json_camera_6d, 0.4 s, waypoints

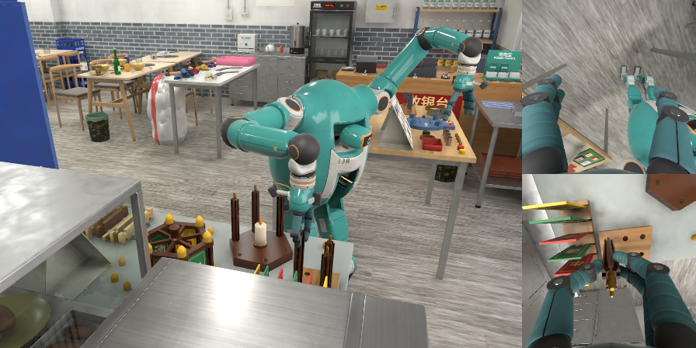R 95 159 1018, -1 92 40, 33 -37 87, 12, tips 0 -15 144, 12 14 146, -12 15 146. L 723 -221 1510, 0 92 39, -82 22 -52, 126, tips 0 75 145, 12 -74 147, -12 -74 147. Base. Camera 756, 0 -92 -39
{"right": {"position": [0.095, 0.159, 1.018], "rotation": [-0.944, -0.137, 0.301, 0.330, -0.373, 0.867], "gripper": 0.012, "thumb": [0.000, -0.015, 0.144], "index": [0.012, 0.014, 0.146], "middle": [-0.012, 0.015, 0.146]}, "left": {"position": [0.723, -0.221, 1.510], "rotation": [0.569, 0.325, -0.755, -0.822, 0.223, -0.523], "gripper": 0.126, "thumb": [0.000, 0.075, 0.145], "index": [0.012, -0.074, 0.147], "middle": [-0.012, -0.074, 0.147]}, "base": [0.000, 0.000, 0.000]}

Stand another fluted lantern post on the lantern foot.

{"right": {"position": [-0.006, 0.090, 1.120], "rotation": [-0.803, -0.246, 0.542, 0.595, -0.329, 0.733], "gripper": 0.000, "thumb": [0.000, 0.015, 0.126], "index": [0.012, -0.011, 0.133], "middle": [-0.012, -0.010, 0.134]}, "left": {"position": [0.723, -0.221, 1.510], "rotation": [0.569, 0.325, -0.755, -0.822, 0.223, -0.523], "gripper": 0.126, "thumb": [0.000, 0.075, 0.145], "index": [0.012, -0.074, 0.147], "middle": [-0.012, -0.074, 0.147]}, "base": [0.000, 0.000, 0.000]}
